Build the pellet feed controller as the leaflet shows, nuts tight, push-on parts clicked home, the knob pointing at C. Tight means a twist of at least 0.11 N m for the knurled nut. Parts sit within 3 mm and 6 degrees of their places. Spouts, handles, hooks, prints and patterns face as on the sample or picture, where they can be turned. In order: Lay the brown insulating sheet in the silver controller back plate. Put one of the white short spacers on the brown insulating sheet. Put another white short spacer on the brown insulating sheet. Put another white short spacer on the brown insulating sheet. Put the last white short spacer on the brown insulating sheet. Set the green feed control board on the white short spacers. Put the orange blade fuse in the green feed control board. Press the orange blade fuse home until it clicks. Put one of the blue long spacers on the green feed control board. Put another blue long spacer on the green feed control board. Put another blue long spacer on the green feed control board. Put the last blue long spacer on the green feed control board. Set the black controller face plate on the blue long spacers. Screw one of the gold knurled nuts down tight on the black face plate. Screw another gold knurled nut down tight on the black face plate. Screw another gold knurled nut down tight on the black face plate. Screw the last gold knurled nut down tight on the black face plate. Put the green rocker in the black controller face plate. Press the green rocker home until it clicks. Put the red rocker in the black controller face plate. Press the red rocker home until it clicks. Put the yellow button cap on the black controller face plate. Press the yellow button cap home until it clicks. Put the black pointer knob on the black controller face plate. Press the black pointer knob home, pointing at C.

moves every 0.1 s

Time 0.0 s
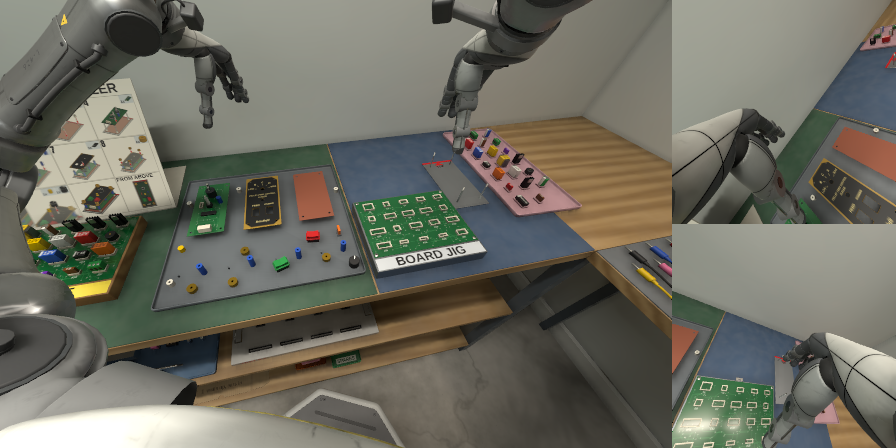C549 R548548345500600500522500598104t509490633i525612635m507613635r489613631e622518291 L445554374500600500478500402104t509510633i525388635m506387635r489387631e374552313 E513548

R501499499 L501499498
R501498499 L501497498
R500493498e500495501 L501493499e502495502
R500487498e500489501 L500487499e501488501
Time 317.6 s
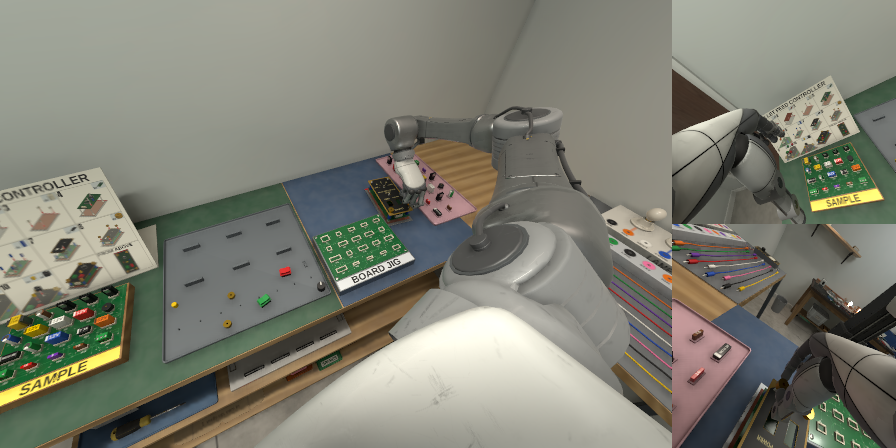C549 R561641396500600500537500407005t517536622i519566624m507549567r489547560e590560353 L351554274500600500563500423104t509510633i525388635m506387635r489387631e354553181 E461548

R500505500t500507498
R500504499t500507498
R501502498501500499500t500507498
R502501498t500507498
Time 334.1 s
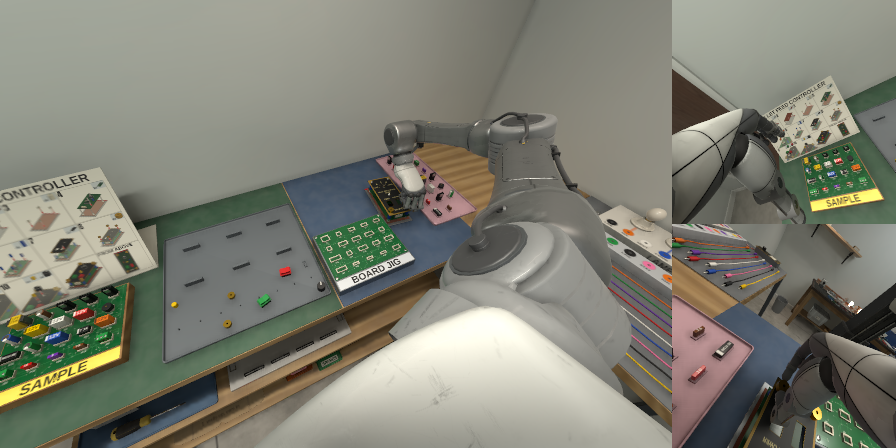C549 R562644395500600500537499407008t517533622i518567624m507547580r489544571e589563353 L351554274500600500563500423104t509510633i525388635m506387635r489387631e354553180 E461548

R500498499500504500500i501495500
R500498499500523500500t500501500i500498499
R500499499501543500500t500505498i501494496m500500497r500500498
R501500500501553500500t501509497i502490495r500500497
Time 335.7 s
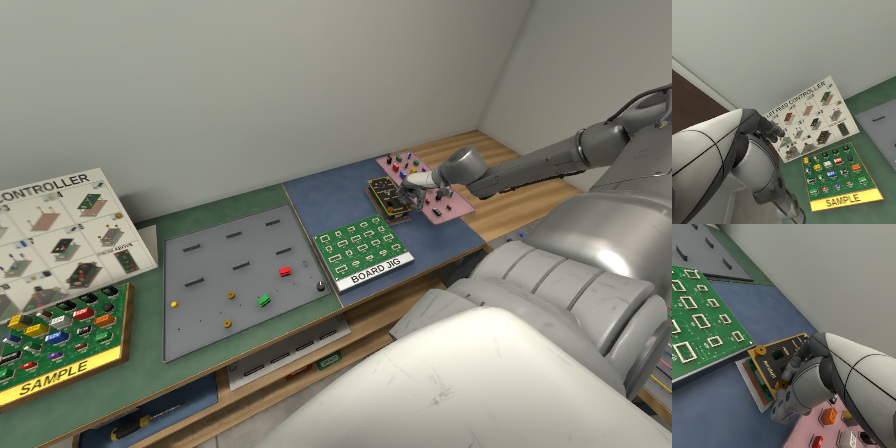C549 R562644396500600499434501575004t517535622i519565623m507547569r489545561e619537326 L350554275500600500563500423104t509510633i525388635m506387635r489387631e354553181 E461548

R498498498501555500500
R499498498501555500500t501511497m500501499r500501499
R500499497501556499500
R499499496500556498500
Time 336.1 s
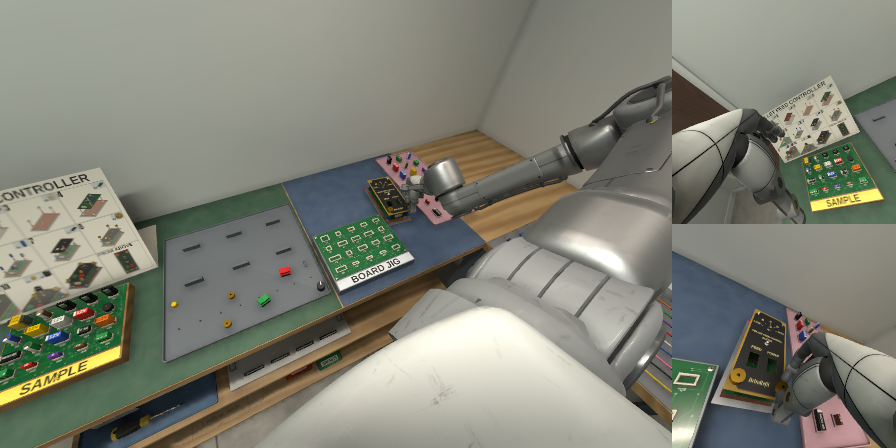C549 R562644396498600500511500599006t517534622i519563623m507549568r489547560e618540329 L350554275500600500563500423104t509510633i525388635m506387635r489387631e354553181 E461548

R498499496499555498500
R498499497499555499500
R498499498499555498500e477557519
R498499499499555498500
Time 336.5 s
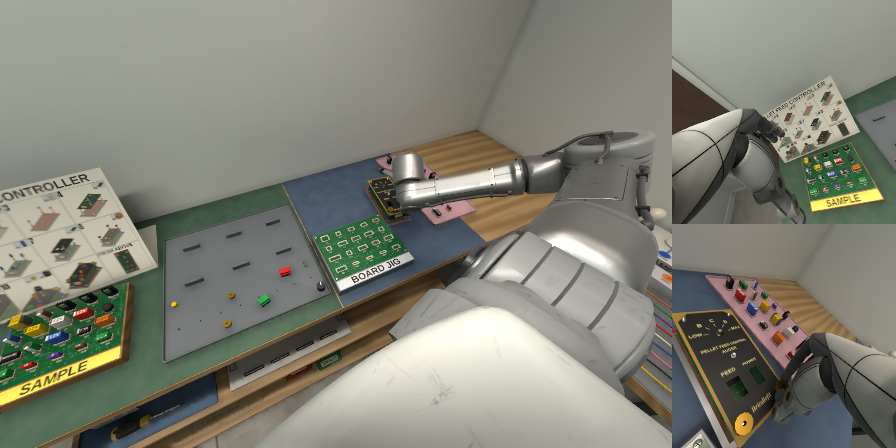C549 R562644396498600500580501560005t517535622i519564623m507549567r489547560e613563334 L350554275500600500563500423104t509510633i525388635m506387635r489387631e354553181 E461548

R498499499500551498500
R499499499500532498500
R499499499
hold
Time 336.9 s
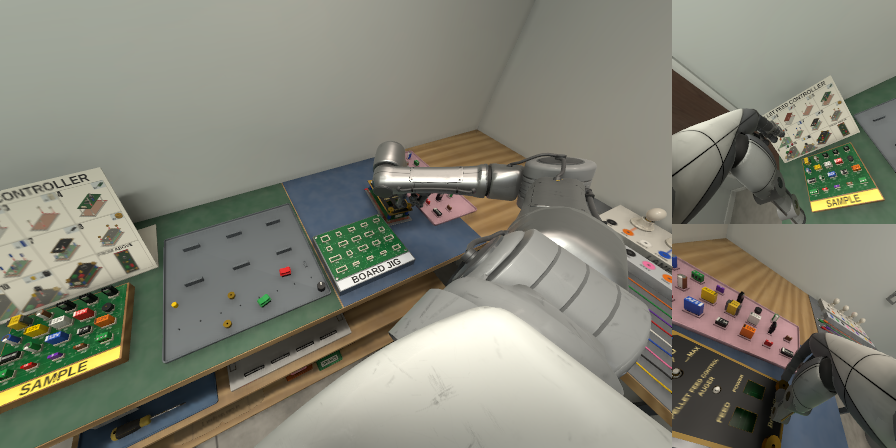C549 R562644395500600500599500515005t517536622i519565623m507549567r489547560e605575338 L351554274500600500563500423104t509510633i525388635m506387635r489387631e355553181 E461548

hold
R500499499500500500500t501507497i501493497
Rt500502499i500497499
Rt500499500i500501500
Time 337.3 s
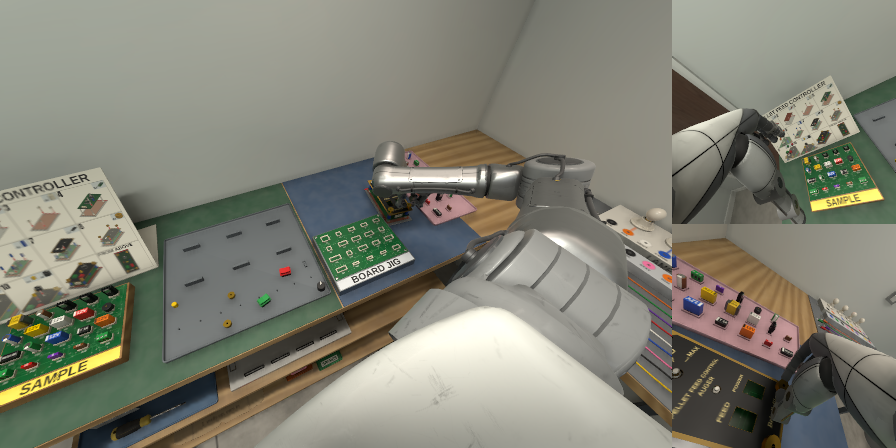C549 R562644395500600500599500515005t517535622i518565624m507549567r489547560e605575338 L350554274500600500563500423104t509510633i525388635m506387635r489387631e354553181 E461548

hold
Rt500499500
R500499499t500499500i500501500
Rt500497500i500503500
Rt499495500i499506499m500499504r500499503
Rt499496500m500498507r500497506
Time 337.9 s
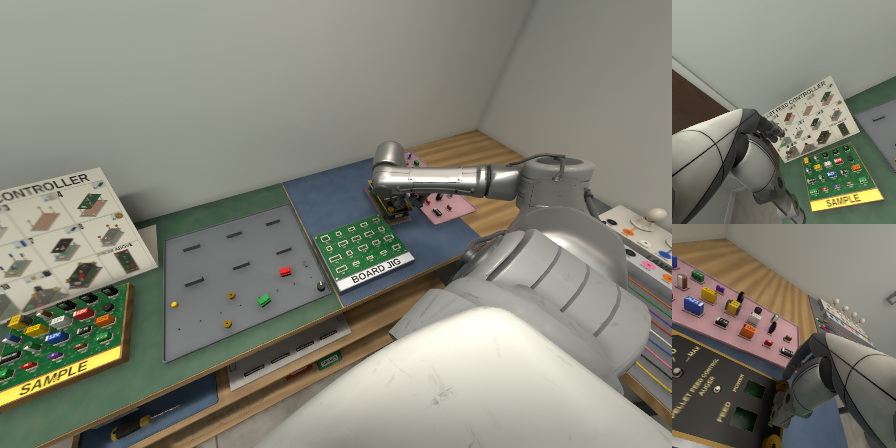C549 R562644395500600500599500515013t516531622i518571623m507548569r489546561e605575338 L350554274500600500563500423104t509510633i525388635m506387635r489387631e354553181 E461548

Ri500502500m500499509r500497508
R500499499500496500500m500499508r500498507
R501499499500477500500r500500505
R501499499500457500500m500500503r500500503
